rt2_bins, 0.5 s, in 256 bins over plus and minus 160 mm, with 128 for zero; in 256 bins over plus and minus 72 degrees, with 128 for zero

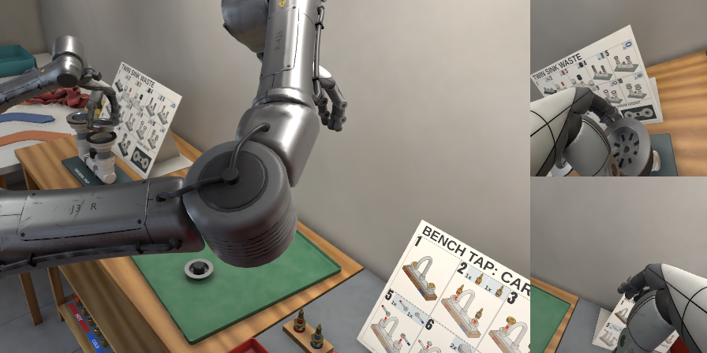R 667 -140 490, 0 0 -100, 100 0 0, 104, tips 9 -10 133, 25 112 135, 7 113 135, -11 113 131. L 446 579 230, -12 -11 -99, -76 -63 16, 83, tips 11 -2 134, 26 -101 136, 7 -101 135, -11 -46 61. Base. Camera 239 -785 843, 42 75 -51, 88 -46 5

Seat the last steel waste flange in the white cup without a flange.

0 128 128 128 128 128 128 0 128 128 128 128 128 128 128 128 128 128 128 128 123 134 121 128 128 129 88 128 128 128 128 128 128 128 128 128 128 128 128 128 128 128
